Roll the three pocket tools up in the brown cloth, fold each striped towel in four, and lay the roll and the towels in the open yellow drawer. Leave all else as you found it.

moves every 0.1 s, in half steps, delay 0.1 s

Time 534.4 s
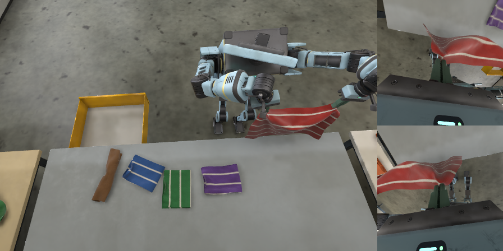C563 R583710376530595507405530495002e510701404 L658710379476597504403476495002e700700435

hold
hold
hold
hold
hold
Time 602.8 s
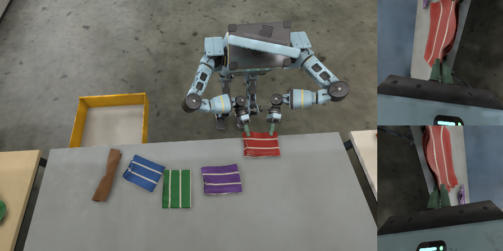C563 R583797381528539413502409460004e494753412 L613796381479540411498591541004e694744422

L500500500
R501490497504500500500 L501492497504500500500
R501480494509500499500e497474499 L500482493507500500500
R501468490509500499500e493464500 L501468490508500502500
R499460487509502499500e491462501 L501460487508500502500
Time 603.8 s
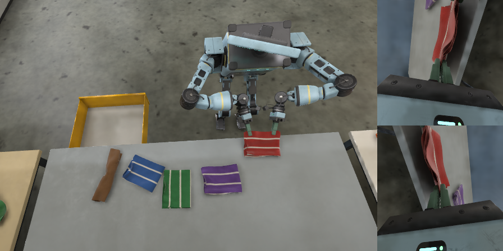C563 R583786378528548417502413450004e492743413 L613786377479548415498587549004e697733424

hold
R500498500 L502498499503500501500
R500488493507500500500 L501490490507500500500
R501474483514500500500 L501476483514498500500
R501464476518500498500 L501464476517498501500
R499456472518500498500 L502458473517500501500e503454512
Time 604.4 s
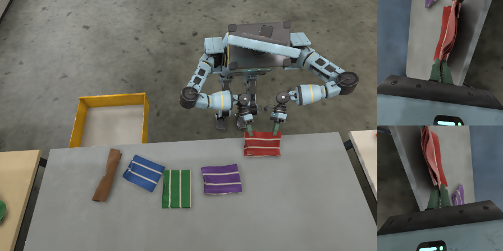C563 R583781375528555421502418443004e491738413 L613781374479555419497582556004e698728425

R501454471517500501500 L501454471517500501500e501448513
R502452473517500501500 L502454473517500501500
R502454473519500500500 L502456473520500502500
R500454474521500499500 L503456475522500501500
R500456477523500500500e508462505 L501456476523500500500
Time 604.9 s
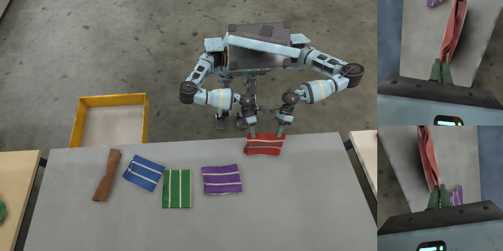C563 R583769367527568432503428430004e491728415 L613769367479568430497572570004e697717428

R501454478523502500500e509462504 L501456478524500501500
R501456483523502500500 L500458486523500502500
R502462492522500501500 L500462493520500502500
R502466499519498500500 L501466497520500502500
R501468502516500499500 L498468501517500501500
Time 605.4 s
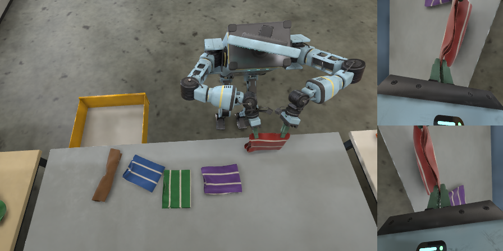C563 R584758364527580447504444417004e494721415 L613758363477580445496556583004e694711429

R498472501514500500500 L499474503514500500500e488486500
R499478503514500500500 L501480502514500500500e488486500
R499488503 L501488502
hold
hold
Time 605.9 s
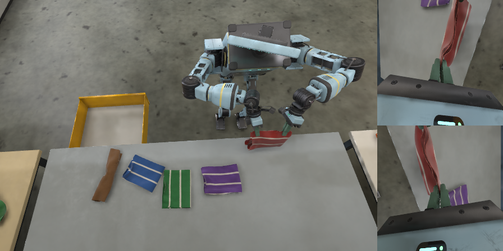C563 R583753364526585454504452413004e496719415 L613753364477585452496548587004e692708429

hold
hold
hold
hold
hold
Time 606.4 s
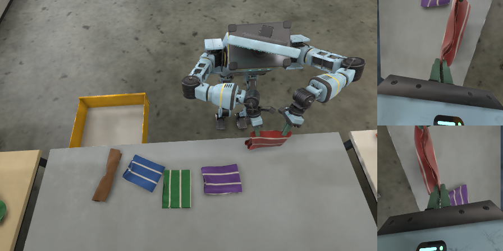C563 R583753364526585454504452413004e496719415 L613753364477585452496549587004e692708429

hold
hold
hold
hold
hold
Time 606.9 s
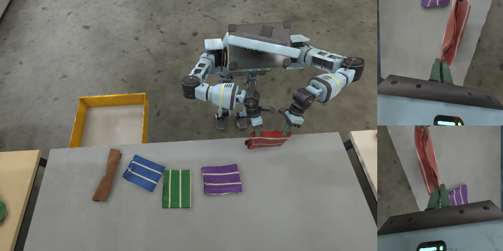C563 R583754364526585454504452413004e496719415 L613753364477585452496549587004e692708429

hold
hold
hold
B499498500
B498495500
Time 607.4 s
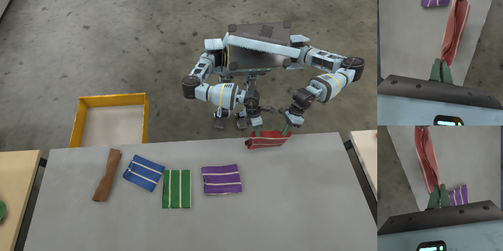C563 R583754364526585454504452413004e495719415 L613754364477585452496548587004e692708429

L498500501502500499500 B496491500
R498500501502500499500 B494488500
B492485500
B491482500
B490478500
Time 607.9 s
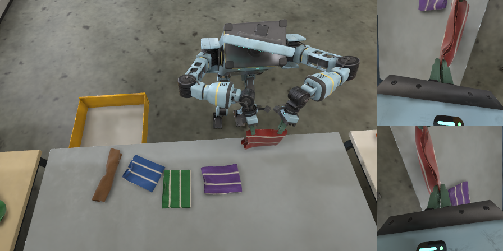C563 R576754367527585455504452412004e488719418 L606754367477585453496548588004e685708432

B488476501
B487473501
B486471500
B485469500
B483467500
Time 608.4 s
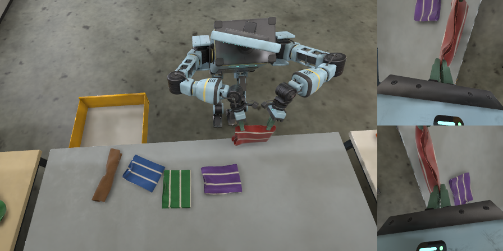C563 R561754374527585455504452412004e473719424 L591754373477585452496548588004e670708439

B482465501
B482463501
B482462500
R499500498 L499500498 B481462500
B481461501
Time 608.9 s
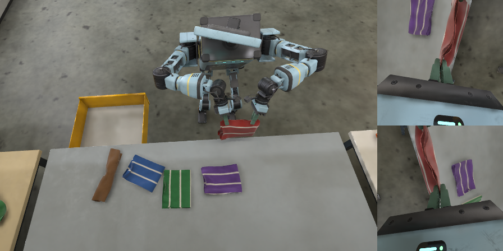C563 R541754383527585455504452412004e453719433 L571754382478585452496548588004e649708448

B481460501
B481461500
B481461500
B481462501
B481463501
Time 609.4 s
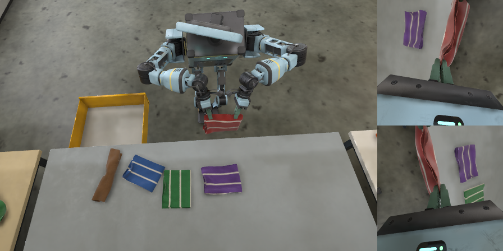C563 R520753392527585455504452412004e432719442 L549753391478585452496548588004e628708457

B482464500
B483465500
B484467500
B485469500
B486471501
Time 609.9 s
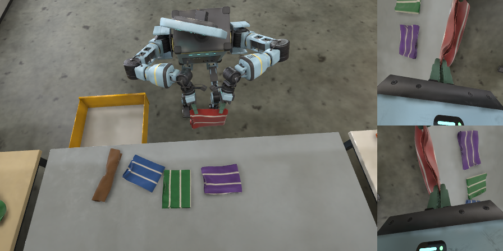C563 R501753400527585455504452412004e413719450 L531753400478585452496548588004e609708466

B487474501
B488477500
B490479500
B491482500
B493485500
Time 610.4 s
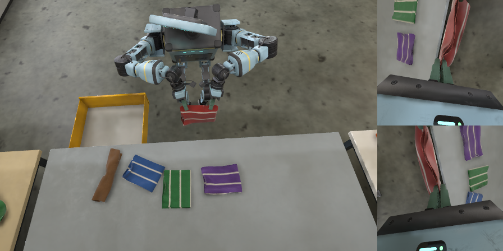C563 R488753406527585455504452412004e400719456 L518753405478585452496548588004e597708471

B495489500
B496492500
hold
B499498500
B500498500
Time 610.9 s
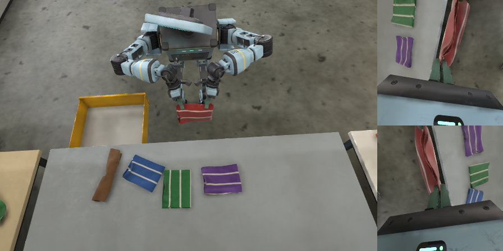C563 R484753407527585455504452412004e396719457 L514753407478585452496548588004e593708473

B500496500
B500494500
B500491500
B500488500
B499486500
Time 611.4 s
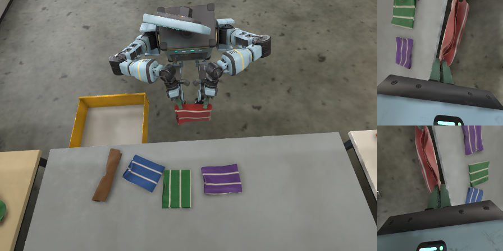C563 R481753407527585455504452412004e393719457 L511753407478585452496548588004e589708473

B499484501
B499482501
B500480500
B500478500
B500476500
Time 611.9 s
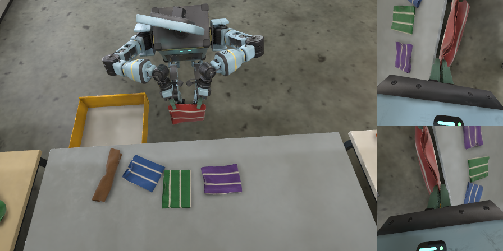C563 R471753407527585455504452412004e383719457 L501753406478585452496548588004e579708472

B499474500
B499472500
B499470500
B499469500
B499467500
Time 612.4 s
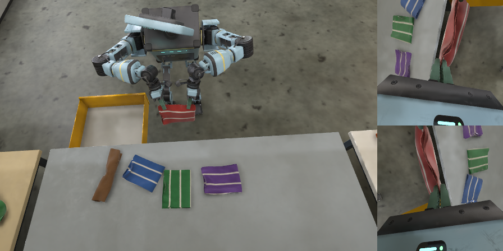C563 R455753406527585455504452412004e367719456 L485753406478585452496548588004e564708472

B499466500
B499465500
B499463500
B499462500
B499462500
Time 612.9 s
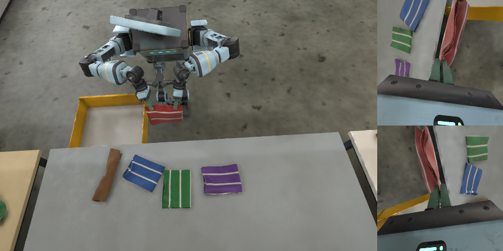C563 R436753406527585455504452412004e348719456 L466753405478585452496548588004e544708472

B499461500
B499460501
B499460501
B499460500
B499460500
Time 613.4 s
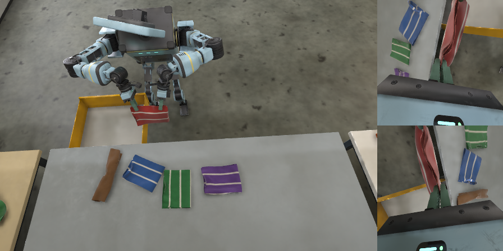C563 R415753405527585455504452412004e326719455 L445753405478585452496548588004e523708471

B499459500
B499459500
B499460500
B499460500
B499461500
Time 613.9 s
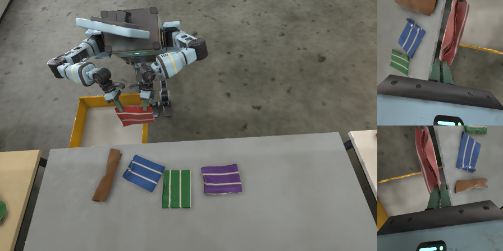C563 R393753405527585455504452412004e304719454 L423753404478585452496548588004e501708470

B500462500
B500462500
B499463501
B499464501
B499466500
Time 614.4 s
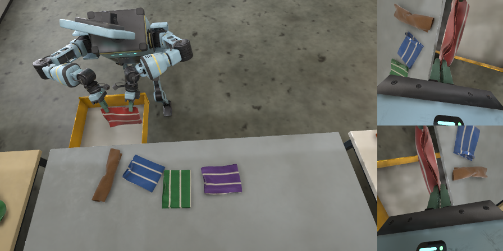C563 R373753404527585455505452412004e284719453 L403753403478585452495548588004e481708470

B499467500
B499469500
B499470500
B499472500
B499473500
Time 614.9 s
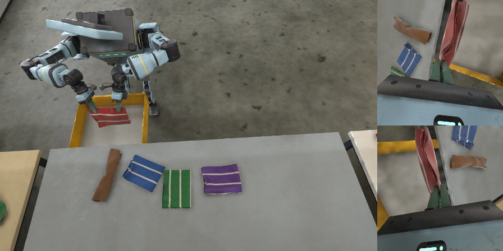C563 R356753403527585455505452412004e268719453 L386753403478585452495548588004e464708469

B500475500
B500477500
B500480500
B499482500
B499484500
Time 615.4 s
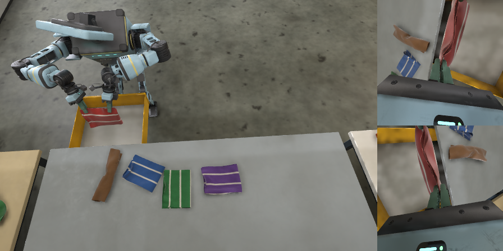C563 R344754403527585455505452412004e256719452 L374753402478585452495548588004e452708469

B500486500
B500488500
B500490500
B500493500
B500496500
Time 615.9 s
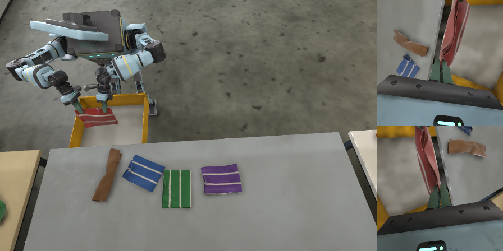C563 R338753403527585455505452412004e250719452 L368753402478585452496548588004e446708469

hold
hold
hold
hold
hold
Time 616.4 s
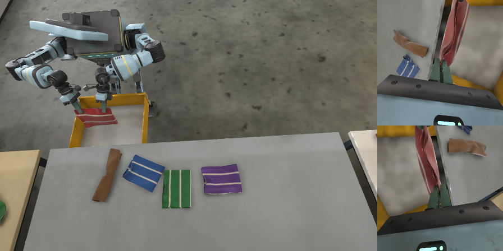C563 R338753403527585455505452412004e249719452 L368753402478585452495548588004e446708469

hold
R502516492 L502516492
R504534483503500501500 L504534483503500501500
R506548475 L507548477
R506552472 L507554474503500501500
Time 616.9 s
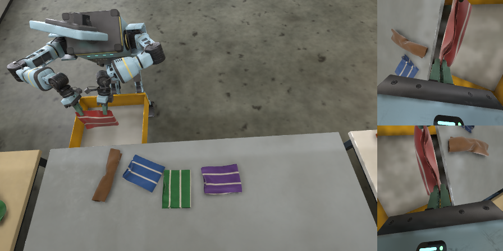C563 R338759399527586456505453412004e251722451 L368760399478586453495547588004e445712467

R506558472503500501500 L508556471
R508562471 L508558471502500499500e493526485
R505560471 L506560472503500501500e491524486
R505558473 L506560475503500501500
R503560475503500501500e514528491 L506560475
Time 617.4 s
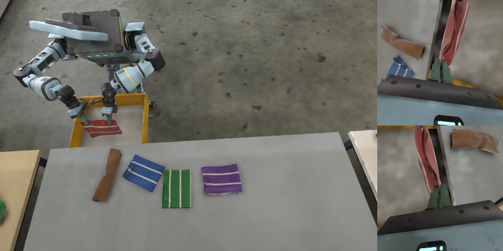C563 R340775392527586457505454411004e254731447 L370775392478586455495545589004e444720463

R503558475e518522491 L506558475
R503558475 L506560475502500499500
R504560476 L507560477
R503560479503500501500 L503558479503500501500
R501556483 L504554483
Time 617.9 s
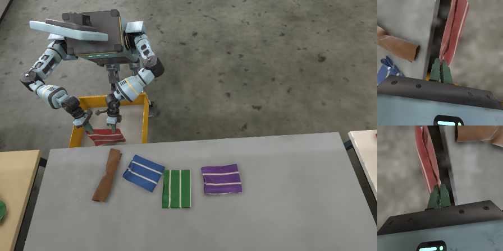C563 R342791385527587459505456410004e258739445 L371791385478587456495544590004e441729459

R501550490 L503550489e490522492
R500544496 L501544494
R500538500498500501500 L500538500
R499536503497500499500 L500534504497500499500
R498534504497500499500e498510501 L500534504
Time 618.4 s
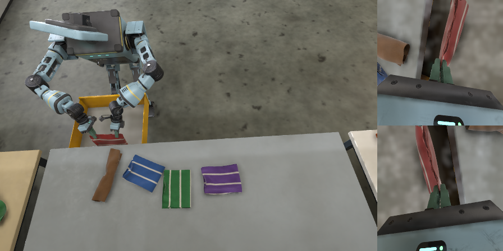C563 R342803384527587458505455411004e260746445 L372803383477587456495545589004e440735457

R498536508496500500500 L500536507497500499500
R499540517496500500500 L499540517494500499500
R497546525494500501500 L500544526493500500500
R498544534493500500500 L498544534493500500500
R499546543493498500500 L499544543493500500500
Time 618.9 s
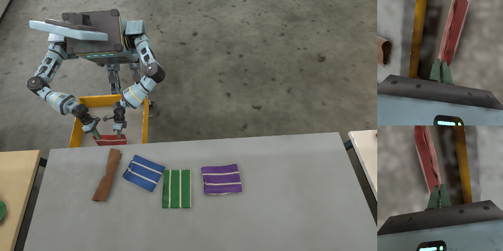C563 R342814389527584453505451413004e257750446 L371814389478584451495549587004e442740458

R496546547493498500500 L498546549493500500500
R496544547493500500500 L496544547493500500500e513524506
R498542549494500501500e488526507 L496542547494500499500
R498540549494500501500e491524508 L498538549494500499500
R499538550493500500500e492530510 L499538550493500500500
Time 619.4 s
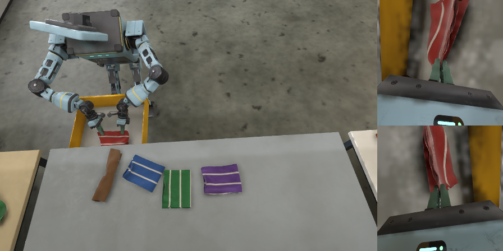C563 R341825402528581448505445417004e253758448 L370825402478581446496555583004e446747460

R498540553493500500500e490534511 L498538553492500498500
R498532549493500500500 L496532547492500498500
R497526540493500500500 L497524540493500500500
R499520532494500501500 L499518532494500501500
R499514524496500500500 L499514524496500500500
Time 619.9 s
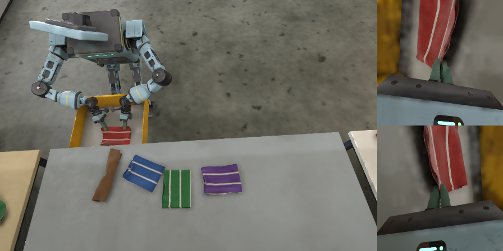C563 R340833413528577442504439421004e251766451 L370833413478577440496561579004e449756463

R500510519496500500500 L499510517496500498500
R499508513 L497508514497500499500
R500504507
L501502502498500501500
hold
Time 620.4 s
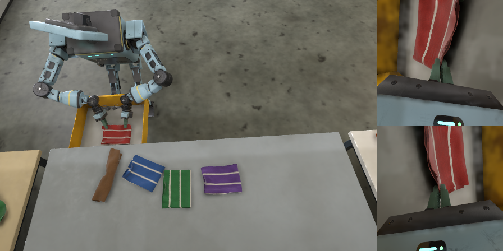C563 R340835416528576441504438422004e251768452 L370835416479575438496563578004e449759464

hold
R501498497500500500510 L499498498500500500510
R501498494500500500512 L500496496502500499512
R500496493 L500496493
R500494493502500499508 L502496492502500499508
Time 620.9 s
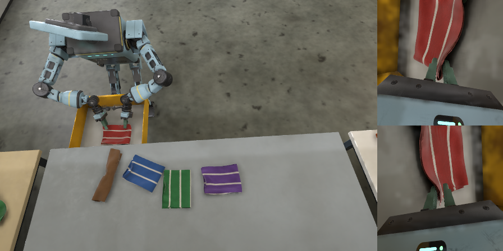C563 R340834415528576441504438422016e251768452 L370834415479576439496562578016e449759464

R500494493 L500494493
R500496496503500501504 L500494496503500501504
R500498507507500500500 L499498506507500500500
R500498519512500500500 L499498517511500503503
R500498526514500500500 L498498527513500501500
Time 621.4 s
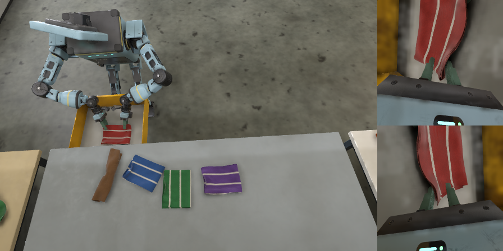C563 R340833416528579445504442419028e250766452 L370833416478579443495558581031e449756463

R499494529514500500506e500484496 L499494532514500500503
R500480526513500501500 L498482527514500500500
R500464519510500501500 L499464517512500500503e505460497
R501450509507500500500 L500450507507500500500e506456499
R501442502504500500504 L501442502e506458501
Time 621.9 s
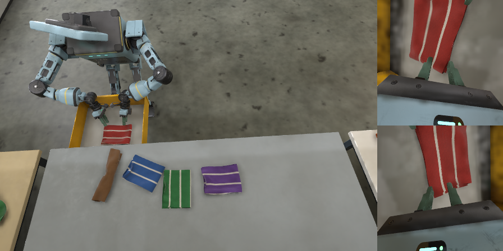C563 R340826422527584454505451413034e249760450 L369826422478584451496549587037e451749463

R501432494 L500434496e509454504
R501424490 L500424488e508452505
R502418485 L500420486e509448506
R503416482497500499500 L501418483498500501503e501446506
R503418479 L502418480497500499500
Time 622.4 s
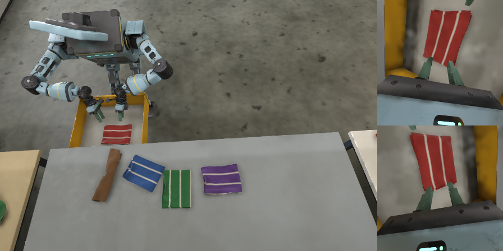C563 R340806419527584454505451413038e248748449 L370806419478584451495549587037e453736465

R501418476497500499500 L501418476496500500500
R501420468494500499500 L501420468496500500500
R503418463494500499500e503452501 L502420461494498499500
R501420460494500499500 L501422460494498499500
R502424458493500500500 L501426460494500499500e494462506
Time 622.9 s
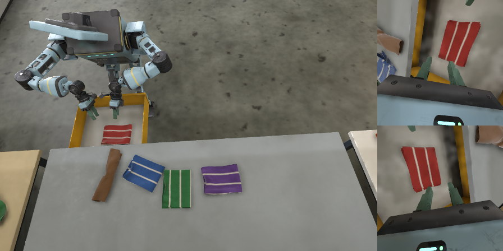C563 R340784411528582450505447415038e247736449 L370784411479582447495553585040e453724467

R503434463493502500500 L503434463494500501500e494468506
R502446470 L502446470494500501500
R501470483497500499500 L501470483
hold
R499500498 L500500500
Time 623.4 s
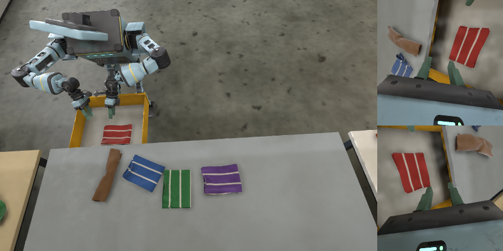C563 R341773405528580447505444417038e249731449 L370773405478580444495556583040e452719468

R500500500
hold
hold
hold
R501500502
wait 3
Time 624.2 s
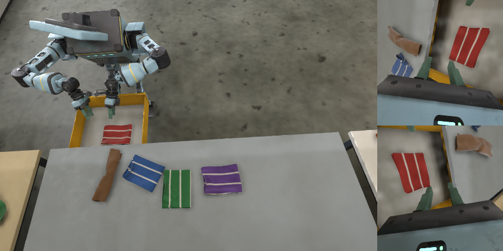C563 R341773405528580447505444417038e249731449 L370773405478580444495556583040e452719468

B500501500
B500503500
B500505500
B500508500
B500511500
B500514500
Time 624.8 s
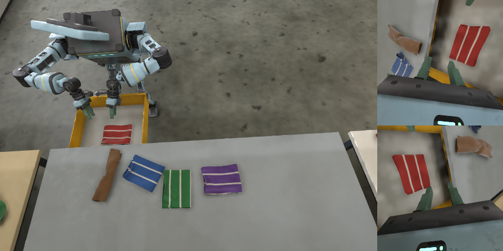C563 R344773405528580447505444417038e252731450 L374773405478580444495556583040e455719468

B501516500
B501519500
B500521500
B500524500
L501500502 B500526500
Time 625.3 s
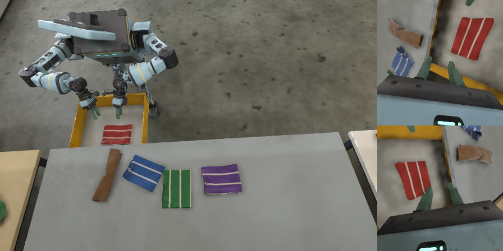C563 R355773406528580447505444417038e263731450 L384773405478580444495556583040e466719468

B501528500
R500502500 B501530500
B501532500
B500533500
B500535501
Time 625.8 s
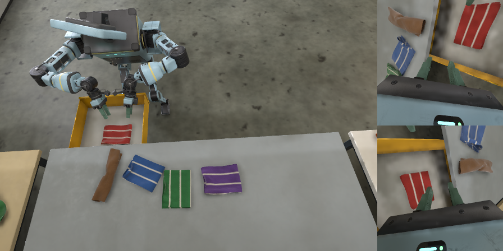C563 R371773406528580447505444417038e279731451 L401773406478580444495556583040e482719469

B500536501
B501537500
B501538500
B501539500
B501540500
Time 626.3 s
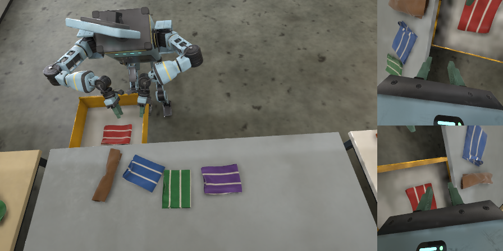C563 R392773407528580447505444417038e300731451 L421773407478580444495556583040e503719470

B501540500
B500540500
B500540500
B501540500
B501539500
